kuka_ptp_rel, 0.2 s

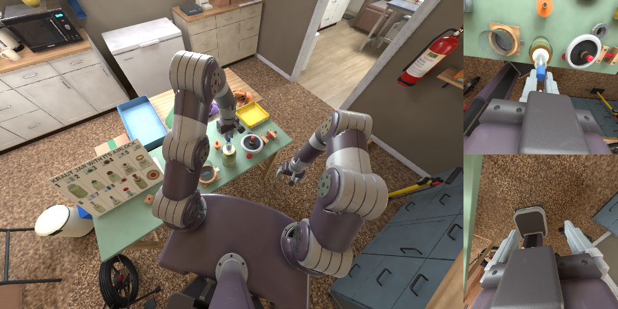R joints 0 40 35 98 1 6 -1, 395 -189 139, 1 0 -100, 1 -100 0, 94. L joints -3 46 -17 118 0 33 50, 462 164 297, 1 0 -100, 73 -68 1, 19. Torso joints 935. Base. Camera 8 18 934, 48 14 -87, 27 -96 0

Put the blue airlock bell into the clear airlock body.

L: PTP_REL {A1 0.09, A2 0.62, A3 0.38, A4 -0.10, A5 0.02, A6 -0.89, A7 -0.11}
L: GRIP(0.0)
